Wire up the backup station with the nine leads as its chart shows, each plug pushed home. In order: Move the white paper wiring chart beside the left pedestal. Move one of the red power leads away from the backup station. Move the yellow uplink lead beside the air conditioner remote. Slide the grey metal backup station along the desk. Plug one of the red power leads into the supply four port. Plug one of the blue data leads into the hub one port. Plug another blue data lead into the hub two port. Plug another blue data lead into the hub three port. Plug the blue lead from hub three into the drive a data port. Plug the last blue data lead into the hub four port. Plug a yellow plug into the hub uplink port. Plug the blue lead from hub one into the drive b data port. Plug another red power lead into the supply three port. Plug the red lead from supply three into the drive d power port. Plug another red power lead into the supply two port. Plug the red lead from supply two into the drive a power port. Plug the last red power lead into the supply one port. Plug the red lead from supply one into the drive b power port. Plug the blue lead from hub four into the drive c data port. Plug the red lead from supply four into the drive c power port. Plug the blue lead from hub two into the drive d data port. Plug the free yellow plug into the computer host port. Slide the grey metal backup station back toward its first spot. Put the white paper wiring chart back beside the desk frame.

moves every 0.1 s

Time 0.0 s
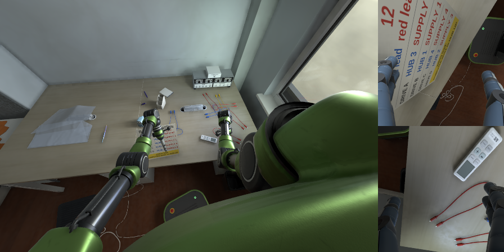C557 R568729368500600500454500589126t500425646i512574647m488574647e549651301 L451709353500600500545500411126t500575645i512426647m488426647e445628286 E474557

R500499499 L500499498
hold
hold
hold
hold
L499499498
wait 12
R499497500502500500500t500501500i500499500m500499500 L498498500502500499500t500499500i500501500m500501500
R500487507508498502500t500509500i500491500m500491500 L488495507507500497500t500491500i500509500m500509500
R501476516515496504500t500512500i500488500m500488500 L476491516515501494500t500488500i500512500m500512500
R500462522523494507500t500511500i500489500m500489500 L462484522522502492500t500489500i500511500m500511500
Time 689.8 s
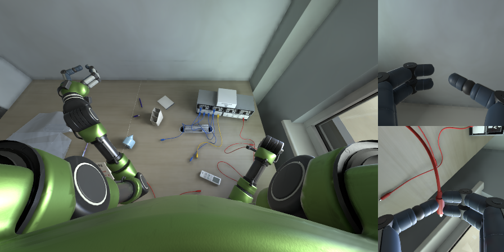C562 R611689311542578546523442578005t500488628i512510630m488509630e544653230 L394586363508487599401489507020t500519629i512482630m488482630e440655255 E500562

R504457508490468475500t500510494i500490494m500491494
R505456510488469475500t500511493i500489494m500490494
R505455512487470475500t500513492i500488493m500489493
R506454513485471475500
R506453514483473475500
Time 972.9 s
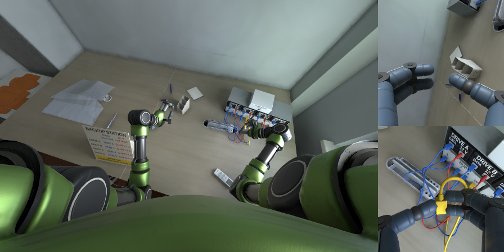C562 R594688352486568572584470545010t500486628i512513630m488513630e562655253 L472652361551530580499594466020t500520629i512482631m488482631e446656245 E500562

R513500512513473471500 L440450509534499523500
R512501511512472471500 L439450508533498526500
R512502512510471471500 L439450506531497528500
R513503511508470472500 L438450505529496530500
R513504511506470472500 L438450503527494532500
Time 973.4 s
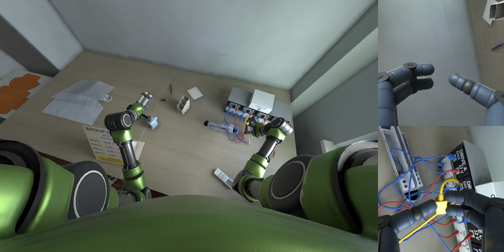C562 R600689357481563576536433565010t500486628i512513630m488513630e565655258 L445629364541509591458590510020t500520629i512482631m488482631e447656242 E500562

R514503511504470472500t500509495i500492496 L438451502526493534500
R514503511502469472500 L439452500524491536500
R516502511500469473500 L439452499522490537500
R517501511498468473500 L439452497520488537500
R518499512496468473500 L439452496518487537500
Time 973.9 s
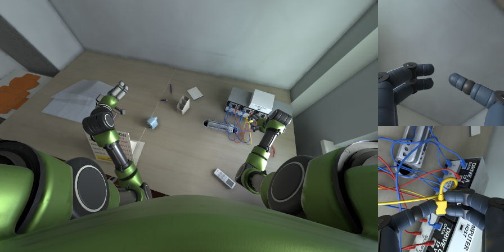C562 R606691362474570567478428566010t500486628i512513631m488513630e569653266 L420609364529497596418552526020t500520629i512482631m488482631e446656245 E500562

R520495514494469473500 L441453495516486536500
R521492516492469473500 L443455494514486535500
R522487517490470473500 L449459493512486532500
R522483519488470474500 L456464493510487527500
R521481519487473475500 L469473494507490520500
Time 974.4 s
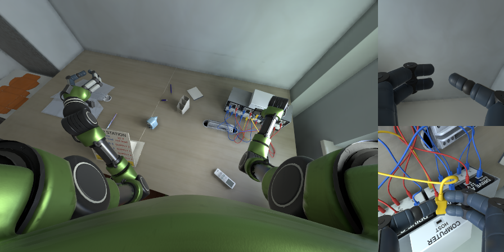C562 R617686370480589541420461546010t500487628i512513631m488513630e574648279 L394589361511489599401495511020t500520629i512482631m488482631e442655252 E500562

R520483519487476478500 L483485496504494511500
R516494516490482482500
R510509511493488488500 L498498498
R505522505496494493500
R502527501
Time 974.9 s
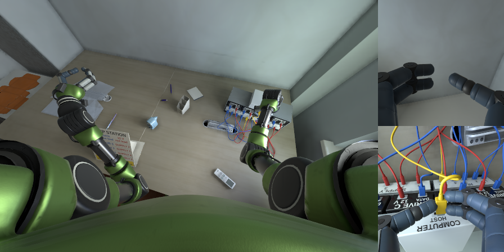C562 R623689376493596526406485529010t500487628i512513631m488513630e575644288 L391586360509487599401489507020t500520629i512482631m488482631e440655253 E500562

R500523499
R500513499
R500504499
hold
hold
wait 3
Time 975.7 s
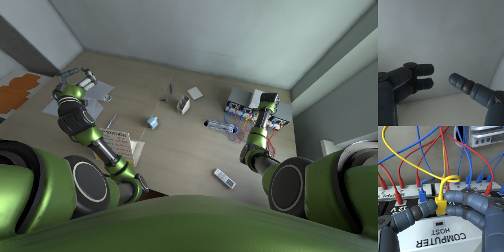C562 R623694376493596526406485530010t500487628i512513631m488513630e575644288 L391586360509487599401489507020t500520629i512482631m488482631e440655253 E500562

R501499499 L500500498
hold
hold
hold
R502501505500501498500t500511494i500490495m500490495
R504503511499502497500t500513493i500489494m500488494
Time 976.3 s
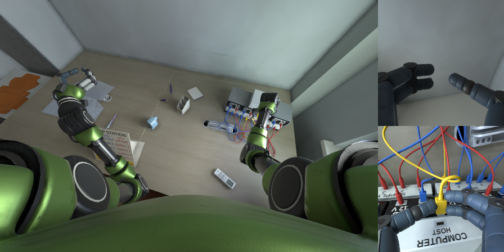C562 R623694376493596526406485530010t500487628i512513631m488513630e575644288 L391586360509487599401489507020t500520629i512482631m488482631e440655253 E500562

R505502514t500513492i500488493
R505501512m500488493
R505499509m500487493
R504499507
R503498505
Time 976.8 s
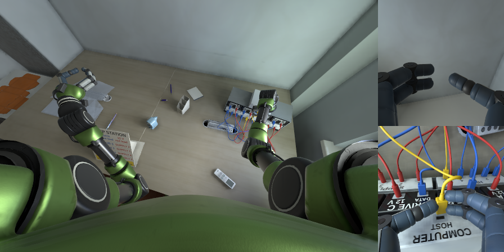C562 R626695381496597525406488531008t500488626i512514631m488514631e577640293 L391586360509487599401489507020t500520629i512482631m488482631e440655253 E500562

R502499503 L499499498
R501499503
R501499502t500511494m500487492
R501499502
R501499502
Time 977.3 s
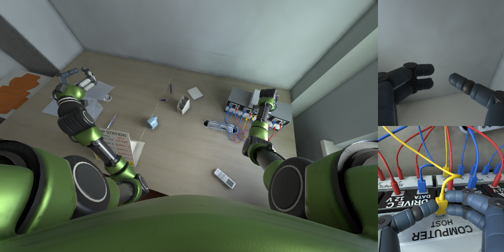C562 R627695383496597525406488531008t500488626i512514631m488514631e578639295 L391586360509487599401489507020t500520629i512482631m488482631e440655253 E500562

R501499502
hold
R501499501
hold
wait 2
R501499502
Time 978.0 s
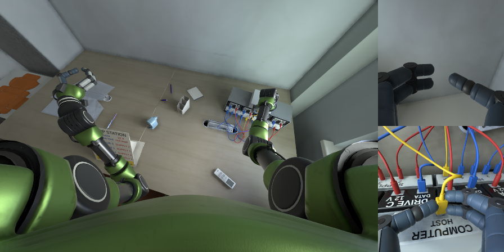C562 R627694384496597525406488531008t500488626i512514631m488514631e578639296 L391586360509487599401489507020t500520629i512482631m488482631e440655253 E500562

R502499504t500510495i500487492
R503499505
R504499507
R504499508
R505499510
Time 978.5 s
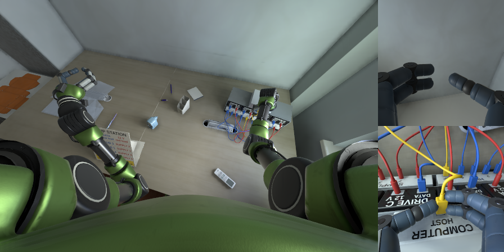C561 R627695385496597525406488531008t500488627i512513630m488513631e579638298 L391586360509487599401489507020t500520629i512482631m488482631e441655254 E500562

R506499511t500512493i500488494m500488493
R506499512
R506499510
R505498509
hold
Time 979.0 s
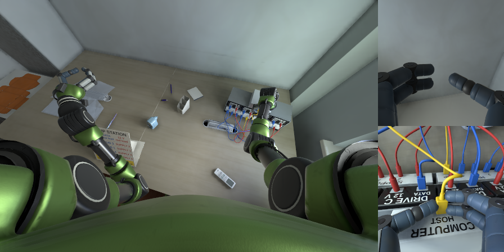C561 R628695387496597525406488531009t500488626i512514630m488514630e580637300 L391586361509487599401489507020t500520629i512482631m488482631e441655255 E500562

hold
hold
R503498506
R501498502
R499499499
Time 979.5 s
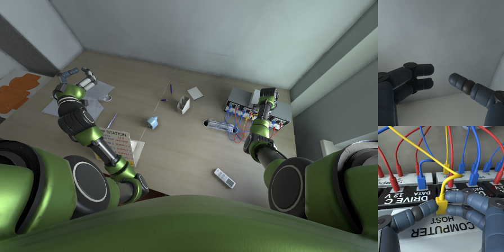C562 R628695386496597525406488531009t500488627i512514630m488514630e579637299 L391586360509487599401489507020t500520629i512482631m488482631e441655254 E500562

R498499496
R498499496
hold
R498498497
hold
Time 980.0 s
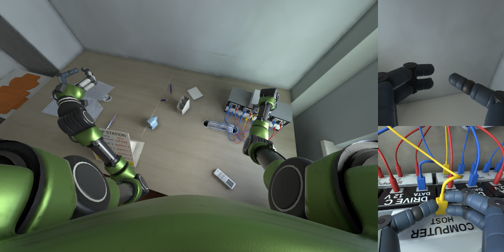C562 R627695384496597526406488531008t500488627i512513631m488513630e578638296 L391586360509487599401489507020t500520629i512482631m488482631e440655253 E500562

hold
R499498498
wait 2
R499499498
hold
Rt500509495i500492495m500490495
Rt500501500i500499498m500498498
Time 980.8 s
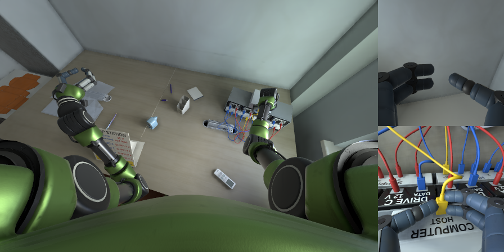C562 R627695384496597526406488531008t500488627i512513631m488514631e578638296 L391586360509487599401489507020t500520629i512482631m488482631e440655252 E500562

Rt500494503i500505500m500504500
Rt500493503i500506500m500505500
Rt500493502i500505500m500505500
Rm500503500
Rt500499500i500501500m500501500
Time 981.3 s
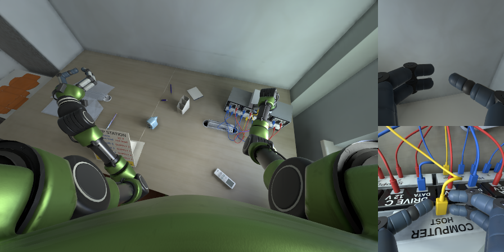C562 R627695384496597525406488531022t500480630i512519631m488519631e578638296 L391586360509487599401489507020t500520629i512482631m488482631e440655253 E500562

R500499499
R498496495m500499500
R495492490
R493485484
R491477481501500499500
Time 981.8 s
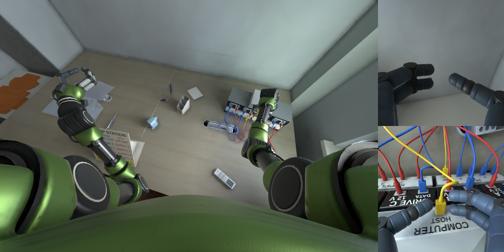C562 R625691381496597526406488531021t500480630i512519631m488518631e577640293 L391586360509487599401489507020t500520629i512482631m488482631e440655253 E500562

R490463482504501499500
R489450483507501498500
R488439486514500497500
R488432488521499495500
R488427488527498495500
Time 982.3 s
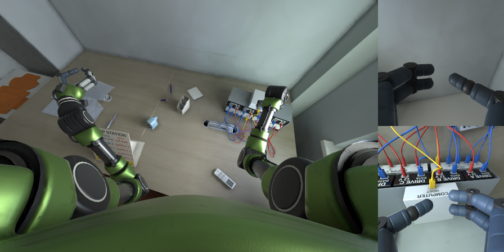C562 R621670375500591541405487530021t500480630i512519631m488518631e572647283 L391586360509487599401489507020t500520629i512482631m488482631e440655253 E500562

R489425486531496495500
R490424485533493495500
R490424484534491494500
R491424485535490493500
R491424486535489491500
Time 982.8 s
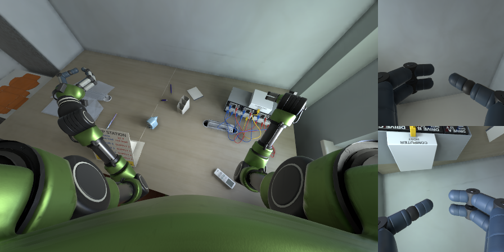C562 R616632369500556583402485510021t500480630i512519631m488518631e568652268 L391586360509487599401489507020t500520629i512482631m488482631e440655253 E500562

R491424488536490490500
R490424489536490489500
R489426489536491488500
R488430489535493488500
R488439489532495489500
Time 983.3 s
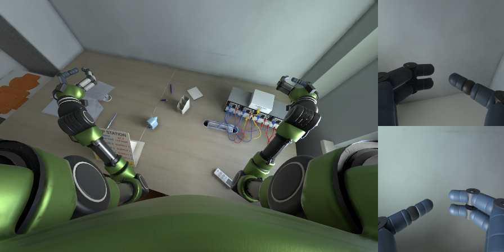C562 R611598365492507599400502492021t500480630i512519631m488518631e564655258 L391586360509487599401489507020t500520629i512482631m488482631e440655253 E500562

R488449490527496491500
R491466492519497494500
hold
hold
hold
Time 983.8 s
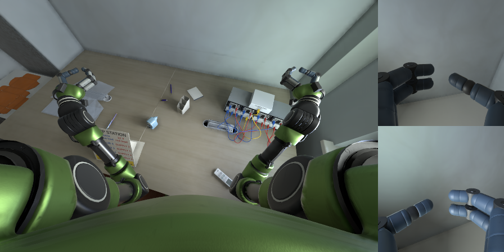C562 R608586363489487598401511490021t500480630i512519631m488518631e562655255 L391586360509487599401489507020t500520629i512482631m488482631e440655253 E500562

hold
hold
hold
R501500499
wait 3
Lt500498501i500500501m500500501
Lt500487507i500499509m500502509
Lt500470510i500505518m500501518
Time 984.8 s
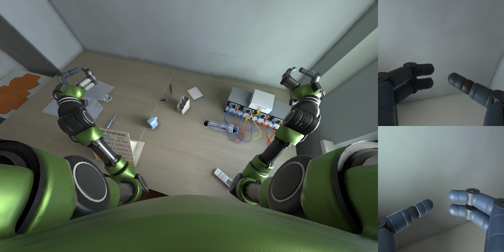C562 R608586363489486598401511490021t500480630i512519631m488518631e562655255 L391586360509487599401489507018t500517632i512482633m488482634e440655253 E500562

Lt500456505i500504522m500506521
Lt500453494i500505515m500509515
Lt500467490i500509506
Li500509501m500510500
Lt500484489i500514498m500515497
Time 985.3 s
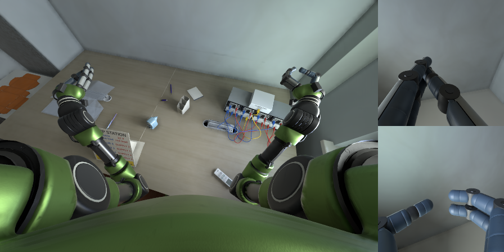C562 R608586363489486598401511490021t500480630i512519631m488518631e562655255 L391586360509487599401489507000t500478643i512476657m488476658e440655253 E500562

Lt500493494i500553476m500555474
Lt500505500i500575414m500575413
Lt500518502i500542372m500541371
Lt500516500i500496378m500495378
Lt500507498m500468408
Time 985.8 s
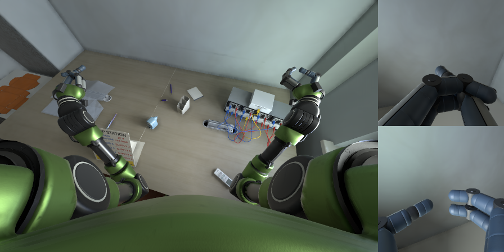C562 R608586363489486598401511490021t500480630i512519631m488518631e562655255 L391586360509487599401489507000t500499649i512541593m488542593e440655253 E500562

Lt500502498i500465448m500463447
Lt500501498i500470458
Lt500503499i500470458m500469458
Rt500502501i500499501m500500501 Lt500506500i500470460m500469460
Rt500513507i500502510m500502510 Lt500507500m500468460
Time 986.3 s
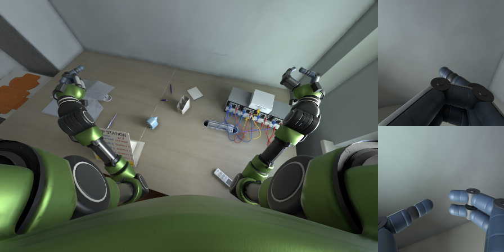C562 R608586363489486598401511490021t500481630i512519631m488518631e562655255 L391586360509487599401489507000t500506646i512534564m488534563e440655253 E500562

Rt500530510i500496518m500496518 Lt500501498i500469462
Rt500544505i500491521m500491521 Lt500500498i500468463m500467463
Rt500547494i500492515m500493515 Lt500500498i500468464
Rt500533490i500491506m500491506
Ri500492501m500492501
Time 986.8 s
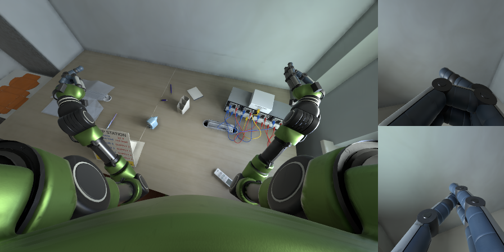C562 R608586363489486598401511490000t500522643i512523657m488523657e562655255 L391586360509487599401489507000t500506643i512534562m488534561e440655253 E500562

Rt500516489i500487498m500486498
Rt500506496i500447475m500448476 Lt500502500
Rt500494500i500425415m500425415
Rt500482503i500458372m500458371 Li500469464
Rt500485500i500504378m500504377 Lm500467465
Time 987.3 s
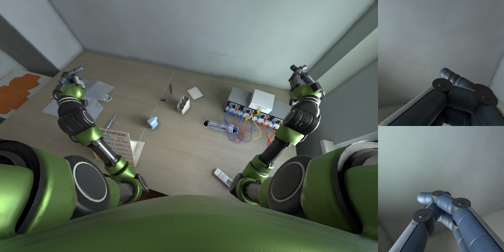C562 R608586363489486598401511490000t500508649i512477632m488477632e562655255 L391586360509487599401489507000t500506643i512534561m488534560e440655253 E500562

Rt500494498m500531408 Lt500502500
Rt500497498i500535446
Rt500499498m500531456
Rt500499498i500530458 Li500470464
Rt500496499i500530459m500531459 Lt500503501i500476467m500471467
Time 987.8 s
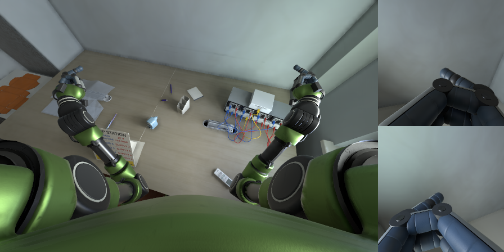C562 R608586363489486598401511490000t500496647i512467565m488467564e562655255 L391586360509487599401489507000t500507643i512534561m488534560e440655253 E500562

Rt500493500i500530460 Lt500517505i500497485m500490489
Rt500492500i500531461m500532460 Lt500539506i500505530m500503533
Rt500498498m500532462 Lt500559501i500475575m500474579
Ri500532464m500533463 Lt500559494i500413589m500414593
Rt500500498 Lt500547490i500385579m500386581
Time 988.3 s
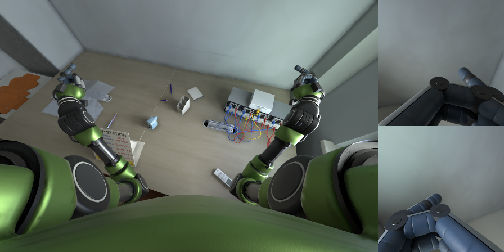C562 R608586363489486598401511490000t500493644i512466562m488466561e562655255 L391586360509487599401489507000t500542651i512544571m488544570e440655253 E500562

Li500383578
Rt500494501 Lt500530489
Rt500498500
Rt500498500i500532465 Lm500382581
Rt500501499i500525469m500526468 Lt500526489
Rt500490503i500510479m500513477 Li500381580m500383581
Rt500469506i500495520m500495517
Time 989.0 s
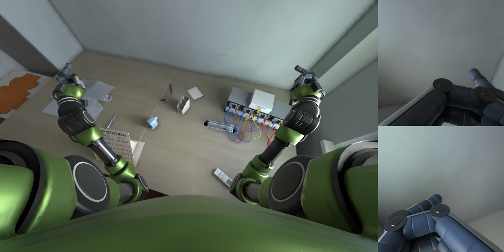C562 R608586363489486598401511490000t500492643i512466561m488466561e562655255 L391586360509487599401489507000t500554650i512547569m488546568e440655253 E500562

Rt500442503i500516568m500513566 Lt500525489i500381580
Rt500441498i500572592m500567593 Li500381580
Rt500449492i500614581m500608584
Rt500460489i500616578
Rt500467488m500611580
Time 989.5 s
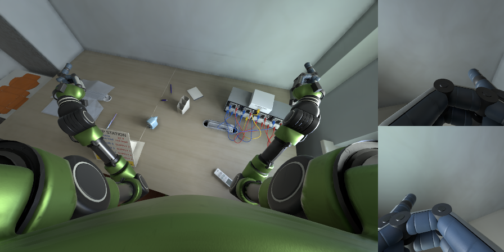C562 R608586363489486598401511490000t500448652i512455570m488455570e562655255 L391586360509487599401489507000t500554649i512548568m488547567e440655253 E500562

Lt500525489i500381581m500383582
Ri500617580
Rt500474489
Rt500475489m500612582 Lt500525490 B496500495
Ri500617580 B486501481
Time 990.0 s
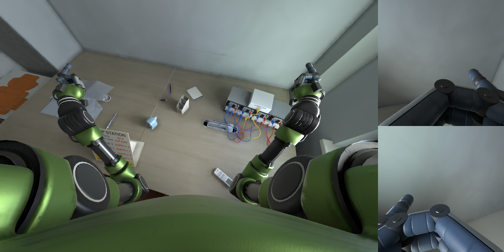C562 R609587363489487599401511490000t500446650i512454569m488453569e562655255 L391587360509488599401489507000t500553648i512549568m488547567e440655252 E500562

Rt500476489 B472503464
Rt500477490 B460504449
Rt500477490 Lt500525490i500381581m500383583 B453505441
B451505438
Rt500475490i500617581m500612583 B455505442
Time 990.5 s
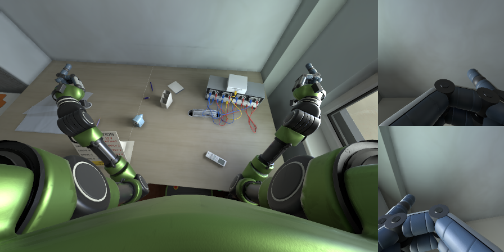C561 R608586363489486598401511490000t500449649i512453568m488453568e560655260 L391586360509487599401488507000t500552648i512549568m488547567e439655255 E500562

Lt500525490 B464504452
B476503468
Li500381582 B489501485
Rt500475490
hold
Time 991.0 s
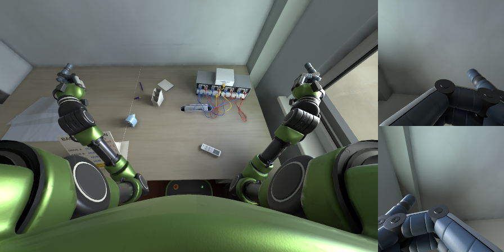C562 R609586363489486598401511490000t500450649i512453568m488452568e562655255 L391586361509487599401489507000t500551648i512549568m488547567e441655254 E500562

hold
hold
Rt500474490m500612584 Lt500525490
hold
Li500381582
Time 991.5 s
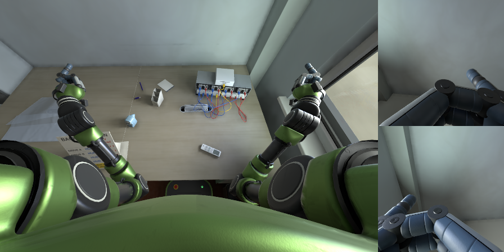C562 R608586363489486598401511490000t500451648i512452567m488452568e562655255 L391586360509487599401489507000t500550647i512549568m488548566e440655254 E500562

Rt500474490
hold
hold
Rt500475491
Ri500618583 Li500381582
